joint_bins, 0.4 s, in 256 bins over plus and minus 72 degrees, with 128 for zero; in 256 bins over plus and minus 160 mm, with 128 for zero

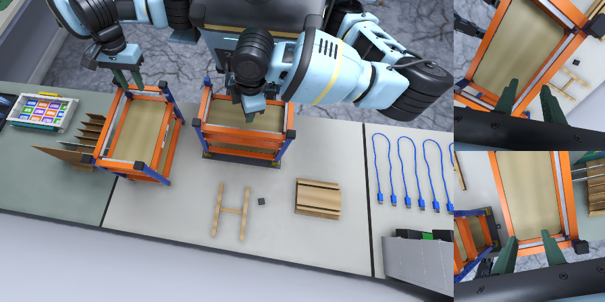R joints 128 77 -68 135 -72 107 -124, 340 -331 330, 21 0 -98, 7 -100 2, 39. L joints 133 18 -82 109 -67 97 -152, 368 22 322, 0 -1 -100, 91 41 -1, 37. Torso joints 434. Base. Camera 670 49 834, -33 -11 -94, -19 98 -5

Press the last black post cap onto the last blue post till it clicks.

128 128 128 128 128 128 128 91 118 138 115 115 113 122 152 86 128 128 128 128
